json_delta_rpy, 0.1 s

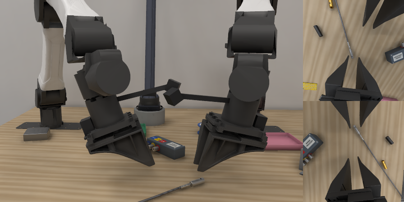R 400 18 896, 3 34 -94, 98 17 9, 24. L 406 114 892, 1 -23 -97, -99 -13 3, 26. Camera 920 43 1119, -98 -4 -21, -4 100 0

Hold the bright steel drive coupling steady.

{"right": {"position": {"x": 0.0, "y": 1.4, "z": -2.8}, "rotation": {"roll": -0.1, "pitch": -0.4, "yaw": -0.3}}}
